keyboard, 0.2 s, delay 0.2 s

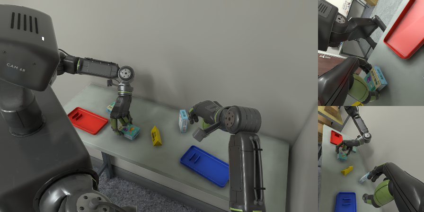R 133 554 550, -4 96 27, -42 -26 87, 41, tips 15 19 125, 24 74 126, 6 75 125, -10 40 66, -22 39 60. L -132 743 729, 30 93 -21, 53 1 85, 51, tips 15 -13 124, 23 -80 126, 6 -79 125, -10 -43 56, -22 -42 51. Base. Camera 773, 1 65 76, 100 -1 0

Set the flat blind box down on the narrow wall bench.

L> f4 x14 thumb 0 4 2 index 0 -2 1 middle 0 -2 1
